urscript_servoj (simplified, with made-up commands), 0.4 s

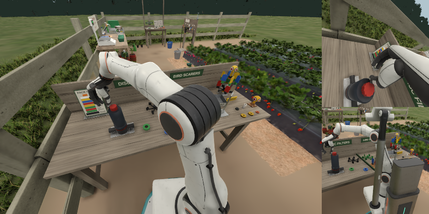R joints -37 17 79 5 60 -52, 540 470 241, 0 0 -100, 42 91 0, 37, tips 21 40 176, 34 98 177, 9 99 178, -14 57 91, -30 56 82. Torso joints 378. Base. Camera 25 154 670, 73 -4 -68, -6 -100 0
servoj([-0.6528, 0.3050, 1.3868, 0.0883, 1.0450, -0.9136])
rq_move(185)
set_thumb([0.021, 0.040, 0.176])
set_index([0.034, 0.098, 0.177])
set_middle([0.009, 0.099, 0.178])
set_ring([-0.014, 0.057, 0.091])
set_little([-0.030, 0.056, 0.082])
set_torso([0.378])
set_base([0.000, 0.000, 0.0000])

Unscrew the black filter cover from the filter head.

servoj([-0.6374, 0.1624, 1.5707, 0.1281, 0.9964, -0.9387])
rq_move(174)
set_thumb([0.021, 0.034, 0.177])
set_index([0.034, 0.099, 0.178])
set_middle([0.008, 0.099, 0.178])
set_ring([-0.014, 0.057, 0.093])
set_little([-0.030, 0.056, 0.084])
set_base([0.000, 0.000, -0.0001])
